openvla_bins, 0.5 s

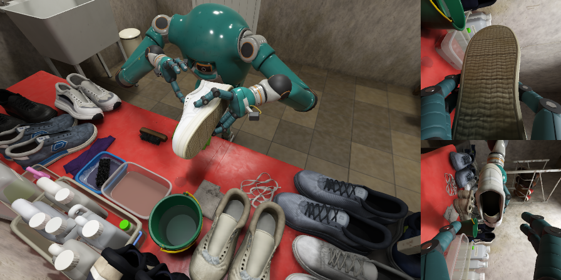R -89 -172 615, 53 66 -53, -1 -63 -78, 105, tips 0 -62 145, 12 61 147, -12 60 147. L -19 -63 527, -92 38 -11, -20 -68 -70, 71, tips 0 45 145, 12 -46 146, -12 -39 147. Camera 611, -2 -62 -78

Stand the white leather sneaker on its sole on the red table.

129 128 127 128 128 128 203 128 132 128 128 125 127 128 125 127 127 127 129 128 128 128 113 128 128 128 128 128 128 128 128 128
